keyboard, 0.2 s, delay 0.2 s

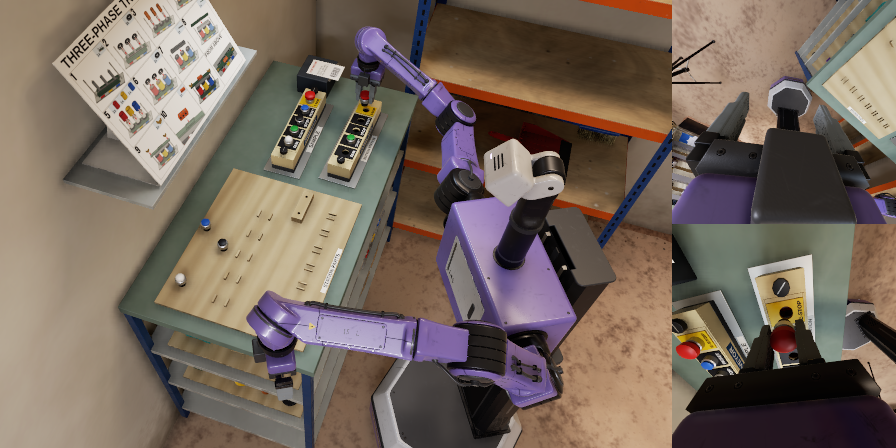R 125 1266 1426, -1 100 -1, 94 0 -34, 32. L -76 1077 443, 0 100 0, -18 0 98, 94. Base. Camera 1397, 2 81 59, 100 -3 0

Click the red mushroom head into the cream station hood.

R> x10
